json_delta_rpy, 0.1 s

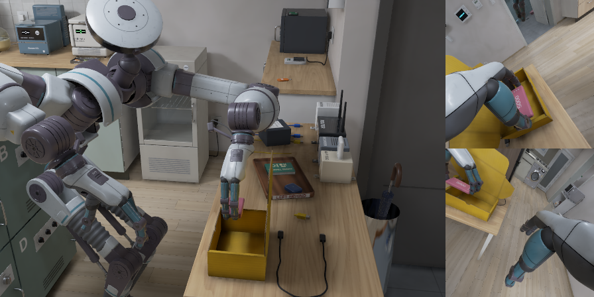R 430 -602 213, 0 0 -100, 100 0 0, 119, tips 21 -14 152, 30 130 154, 6 130 155. L 610 -272 130, 1 0 -100, -17 98 0, 89, tips 22 -3 154, 30 -112 155, 6 -113 154. Base. Camera 941 -1356 820, -29 86 -42, 95 31 0

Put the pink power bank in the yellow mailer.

{"left": {"grip": 0.63}, "base": {"forward": 2.5, "left": -13.4, "turn_left": 0.0}}
